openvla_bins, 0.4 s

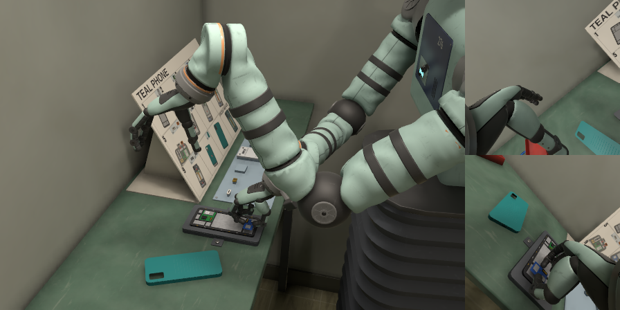R 35 152 1063, -1 85 52, -96 -15 23, 8, tips 15 24 91, 15 52 92, 5 38 54. L -111 -17 835, -1 86 51, 99 7 -9, 81, tips 13 10 103, 18 -89 104, 3 -90 105. Base. Camera 695, 1 -86 -51

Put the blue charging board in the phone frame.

128 132 130 129 128 128 0 128 128 128 128 128 128 128 128 128 128 128 128 128 128 128 255 128 128 128 128 128 128 128 128 128 128 128 128
